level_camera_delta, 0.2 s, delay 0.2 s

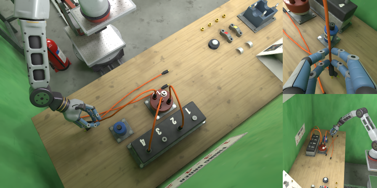R -219 837 179, 61 76 -23, -18 -15 -97, 3, tips 18 -8 148, 18 11 148, -18 11 148, -18 -7 148. Base. Camera 926, -2 94 34, 100 2 0

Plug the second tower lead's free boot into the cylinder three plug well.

R604432480496513466497t500535477i500454466m500452464r500547462 B500500500
